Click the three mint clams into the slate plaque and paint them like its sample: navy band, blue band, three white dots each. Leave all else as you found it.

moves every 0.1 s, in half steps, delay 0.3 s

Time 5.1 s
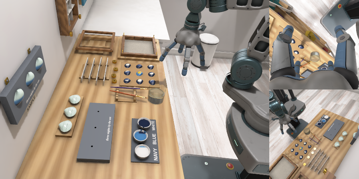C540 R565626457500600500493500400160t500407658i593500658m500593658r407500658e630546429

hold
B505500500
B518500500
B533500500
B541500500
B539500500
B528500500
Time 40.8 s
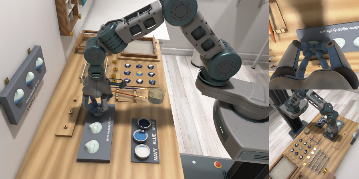C540 R476655404500600500422500437020t500481657i519500657m500519657r480500658e536550409

R500484500
R500486500m500501500r501500499
hold
R500500500
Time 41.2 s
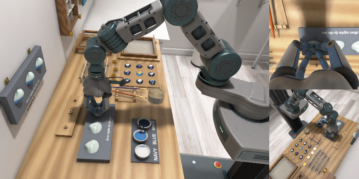C540 R476655404500600500429500429019t500481657i519500657m500519657r479500658e537550409

Rt500504501i496500501m500496501r506500500
Rm500496500r505500500
Rt500505500i496500500m500495500r505500500
Rt500504498i494500497m500494497r506500497
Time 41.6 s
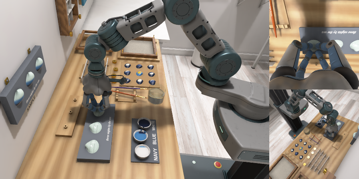C540 R476653404500600500429500429020t500481657i519500657m500519657r481500657e537549409

Rt500513493i481500489m500481489r519500489
Rt500504498i494500497m500494497r506500497
Rt500504498i493500497m500493497r507500497
Rt500500501i500500501m500500501r501500500
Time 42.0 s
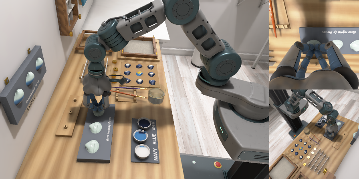C540 R476653404500600500429500430007t500487657i513500656m500513656r488500656e537549409

Rm500499500
Ri499500500
R500502500t500499500i502500501m500502501r498500501
R500512500t500499500i501500501m500501501
R500522500r499500501
R500528500
R504534499
R504534499r498500502
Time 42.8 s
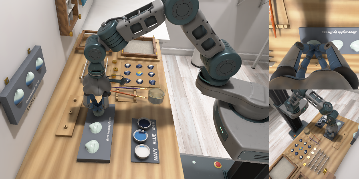C540 R476654404500600500429500430008t500487657i513500657m500513657r487500657e537550409

Ri499500500r497500503
Rm500499501
R504534499500500494500
Ri498500500r496500504
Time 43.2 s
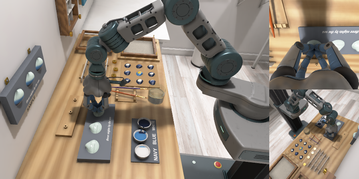C540 R476655404497600500429498430008t500487657i514500657m500514657r489500656e537550409

R504534501
Rr495500504
hold
Rr494500504
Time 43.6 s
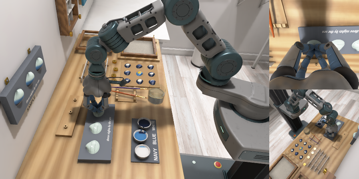C540 R476655404498600500429498429008t500487657i514500658m500513657r489500656e536550409

Ri497500499m500499500
Rr493500505
hold
Rr492500505
hold
Ri496500498m500498500r491500505
Rr490500506
hold
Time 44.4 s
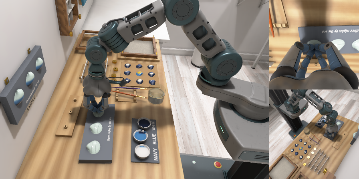C540 R476654404498600500429498429008t500487657i514500658m500513658r489500656e537550409

Ri495500498r489500506
hold
Rr488500506
hold
Ri495500498r487500507
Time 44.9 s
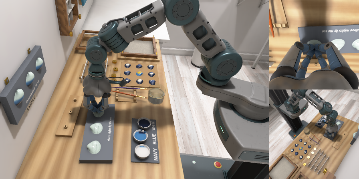C540 R476654403497600500429498429008t500486657i514500658m500513658r490500656e537550409

Rr486500507
hold
Rr485500507
hold
